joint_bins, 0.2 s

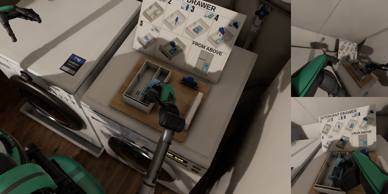R joints 44 45 -18 95 84 -65 28, 587 -188 120, -8 74 -67, 99 10 0, 20, tips 15 23 124, 16 71 125, 6 45 63, -10 43 56, -22 42 51. L joints 21 33 38 118 94 -91 35, 433 299 248, 6 -90 -44, -99 0 -12, 96, tips 15 12 123, 21 -106 124, 4 -106 125, -13 -107 122, -28 -104 102. Torso joints 215. Base. Camera 222 -512 978, 34 33 -88, 66 -75 -2

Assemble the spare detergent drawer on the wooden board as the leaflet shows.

131 122 126 117 139 122 107 12 128 128 128 128 128 128 128 128 128 128 128 128 128 128 128 128 128 128 128 128 128 128 255 128 128 128 128 128 128 128 128 128 128 128 128 128 128 128 128 128 128 128
